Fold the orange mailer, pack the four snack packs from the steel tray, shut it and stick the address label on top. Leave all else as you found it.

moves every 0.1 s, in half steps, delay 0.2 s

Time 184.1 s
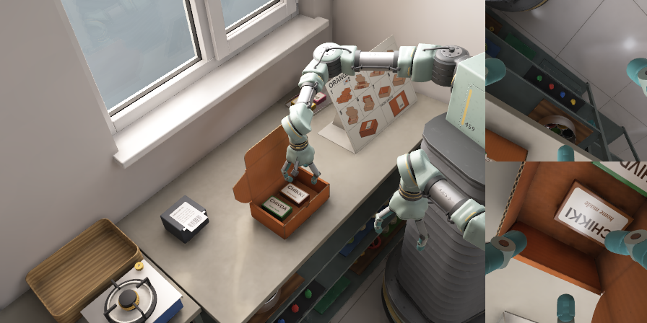C544 R516794528506600508430499572075t500454646i540523646m461522646e544719585 L575768444500600500543500410113t500565647i556468646m444468646e613708385

R598506579520502487500
R582508592520502487500
R560510606517502489500
R535512618515502490500
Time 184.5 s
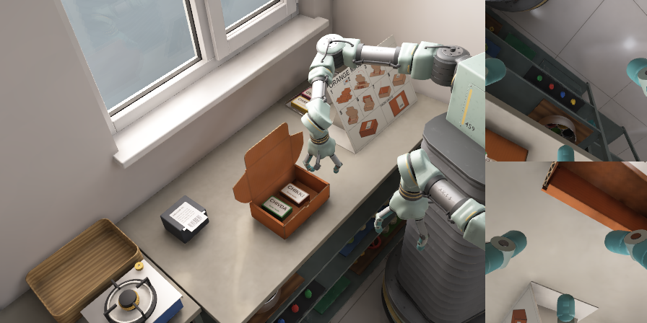C544 R535795540513597519430496571076t500454646i540523646m461522646e548717593 L575768444500600500543500410113t500565647i556468646m444468646e613708385

R511512624
R494512626
R482512624502502499500
R474510624501502502500
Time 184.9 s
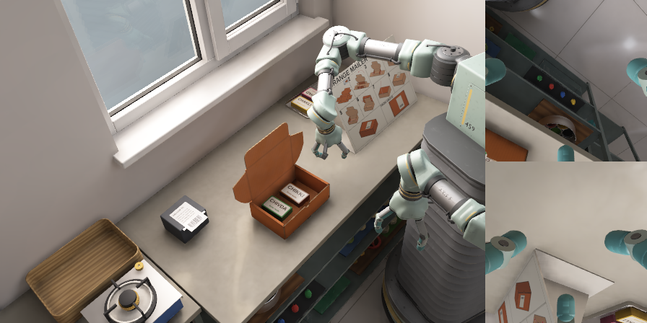C544 R543797562520594527431494572076t500454646i540523646m461522646e558717609 L575768444500600500543500410113t500565647i556468646m444468646e613708385

R470510624497502504500
R471508626494502506500
R475508625492502507500
R478506626493502508500
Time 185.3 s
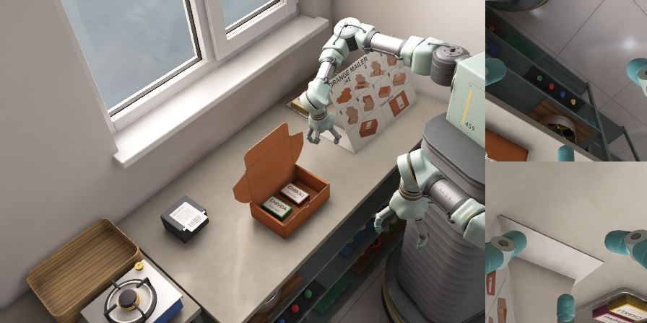C544 R538800584519595526431494573076t500454646i540523646m461522646e570718621 L575768444500600500543500410113t500565647i556468646m444468646e614708385

R482506629491500509500
R484506629490500510500
R491504628490502510500
R495504628488502511500
